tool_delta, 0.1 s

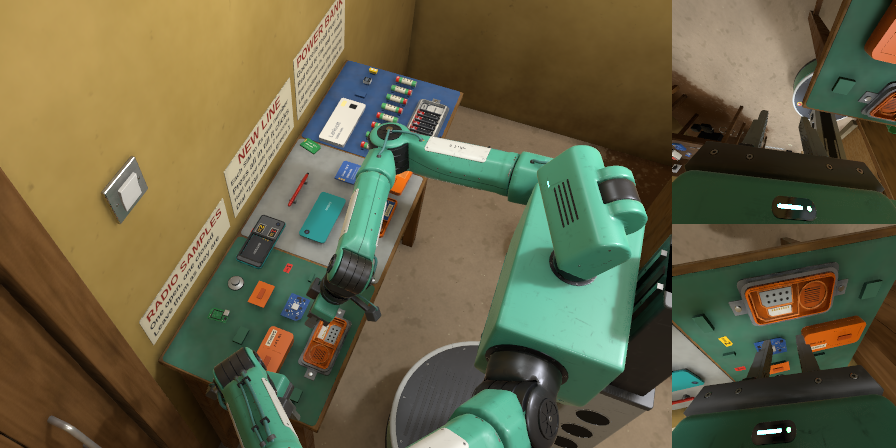R -45 1175 568, -36 93 1, -34 -12 -93, 35. L -92 1160 318, 33 92 -18, 39 4 92, 46. Base. Camera 1240, 0 82 57, 100 0 0

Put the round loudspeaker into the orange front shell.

R450492501488497495500 L500500500500500500500 B500500500
